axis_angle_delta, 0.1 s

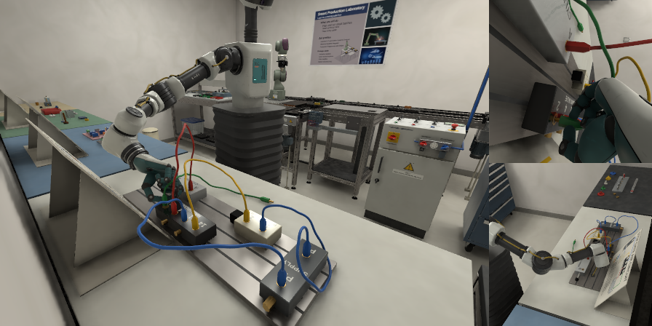R 468 -613 65, 74 -22 -64, 28 96 -1, 1, tips 18 36 106, 19 59 107, 7 43 71, -10 40 62, -21 39 57. Base. Camera 1001 -724 385, -77 52 -38, 56 83 0

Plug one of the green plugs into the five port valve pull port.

position: 0.0 0.0 -0.1; rotation: 0.99 -0.16 0.01 2.1; gripper: 0.0; thumb: 0.4 2.5 -1.8; index: 0.5 -2.2 -1.6; middle: 0.0 0.0 -0.3; ring: 0.0 0.0 -0.3; little: 0.1 0.1 -0.2
base: 0.0 0.0 0.0
